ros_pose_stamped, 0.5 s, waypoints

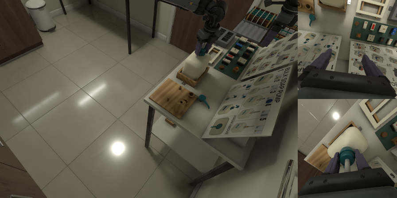R 223 -58 965, 0 0 -100, 53 85 0, 46. L 457 73 1090, 0 0 -100, 0 100 0, 94. Base. Camera 422 -800 1505, -32 47 -82, 78 63 6
right_pose: {position: {x: 0.2232, y: -0.0582, z: 0.9649}, orientation: {x: -0.276, y: -0.961, z: 0.000, w: 0.000}}
right_gripper: {position: 0.0462}
left_pose: {position: {x: 0.4574, y: 0.0725, z: 1.0904}, orientation: {x: 0.000, y: -1.000, z: 0.000, w: 0.000}}
left_gripper: {position: 0.0940}
base: {forward: 0.0000, left: 0.0000, turn_left: 0.000}

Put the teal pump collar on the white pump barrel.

right_pose: {position: {x: 0.2232, y: -0.0567, z: 0.9626}, orientation: {x: -0.714, y: -0.700, z: -0.003, w: 0.002}}
right_gripper: {position: 0.0433}
left_pose: {position: {x: 0.4578, y: 0.0730, z: 1.0907}, orientation: {x: 0.000, y: -1.000, z: 0.000, w: 0.000}}
base: {forward: -0.0002, left: 0.0000, turn_left: 0.000}
